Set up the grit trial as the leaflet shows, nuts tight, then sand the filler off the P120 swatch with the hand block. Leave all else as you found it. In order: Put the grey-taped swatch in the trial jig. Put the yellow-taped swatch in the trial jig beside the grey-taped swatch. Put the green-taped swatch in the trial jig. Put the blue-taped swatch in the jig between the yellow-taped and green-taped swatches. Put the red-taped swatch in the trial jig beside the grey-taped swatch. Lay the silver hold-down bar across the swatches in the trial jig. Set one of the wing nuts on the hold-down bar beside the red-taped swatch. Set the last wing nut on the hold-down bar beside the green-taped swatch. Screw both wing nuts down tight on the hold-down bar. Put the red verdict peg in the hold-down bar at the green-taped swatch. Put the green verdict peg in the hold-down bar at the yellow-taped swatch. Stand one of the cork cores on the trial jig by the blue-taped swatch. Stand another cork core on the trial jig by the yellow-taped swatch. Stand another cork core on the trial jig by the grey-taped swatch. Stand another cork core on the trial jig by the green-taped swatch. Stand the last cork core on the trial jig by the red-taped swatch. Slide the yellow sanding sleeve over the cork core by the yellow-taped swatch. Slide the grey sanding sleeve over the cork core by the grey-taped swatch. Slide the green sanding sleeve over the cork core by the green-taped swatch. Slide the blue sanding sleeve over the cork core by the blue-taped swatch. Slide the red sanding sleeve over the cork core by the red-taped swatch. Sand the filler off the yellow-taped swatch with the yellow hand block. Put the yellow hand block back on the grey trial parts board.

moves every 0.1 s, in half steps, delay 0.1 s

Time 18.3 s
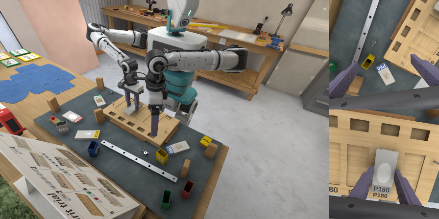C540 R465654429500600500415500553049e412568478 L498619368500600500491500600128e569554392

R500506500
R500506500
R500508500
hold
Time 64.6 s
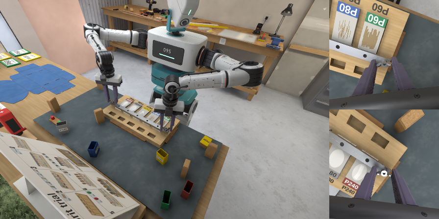C540 R435649435500600499405500531037e398574500 L514649387500600501597500476036e588567389

R500500502502616498500 L498500496500598502500
R502500502500618498500 L498500496498596502500
R502500502500614500500e502492502 L498500498498594502500e500502500
R502500502500590500500 L498500498500578502500
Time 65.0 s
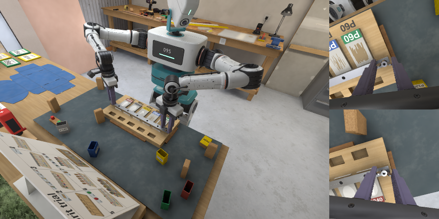C540 R434649435500600500463500593037e398572500 L514649387500600501557500418036e588568389

R502500502500562498510 L498500498500558500510
R502500502500536498507 L498500498500534500507
R502500502500516500500 L498500498500516502500
R502500502500506500500 L498500498500506502500
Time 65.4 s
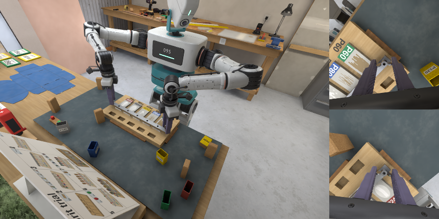C540 R435649435500600500494500600047e399571500 L514649387500600501530501405042e588569388

hold
hold
hold
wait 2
R498500500500454500500 L500500500500454500500
